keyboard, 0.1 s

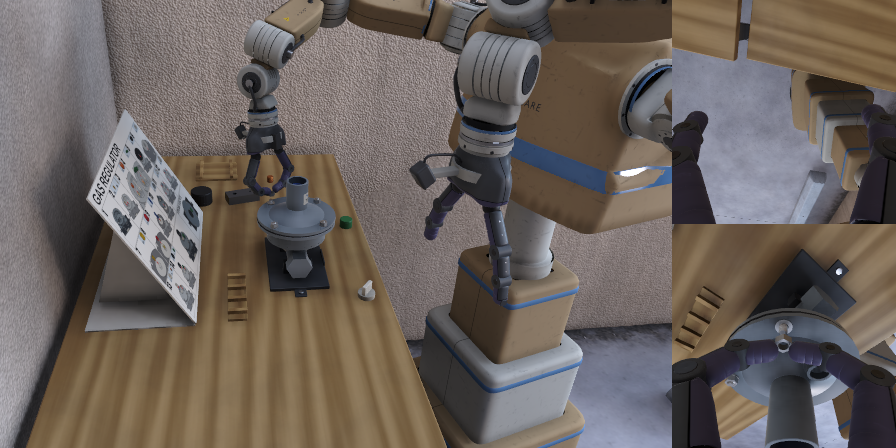R -102 570 1114, 12 98 -12, 69 0 72, 7, tips 0 -13 130, 0 11 131. L 178 393 617, 0 100 0, -41 0 91, 126, tips 0 75 146, 0 -74 147. Base. Camera 714, 3 49 87, 100 -5 0

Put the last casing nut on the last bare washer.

R> f2 x7
